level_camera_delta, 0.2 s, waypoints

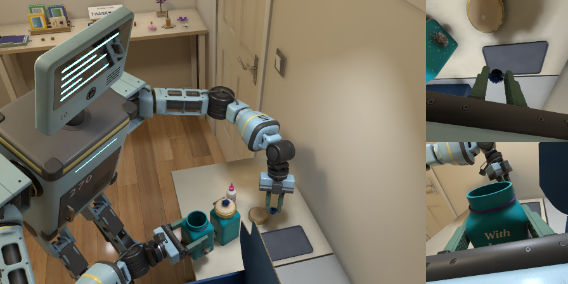R -45 977 715, 83 1 56, 56 1 -83, 80. L 213 1017 833, -4 95 -32, 99 1 -12, 27. Base. Camera 1139, 0 65 76, 100 -1 0

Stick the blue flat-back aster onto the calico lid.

R500498500500500499490 L485513547500513501498 B500500500
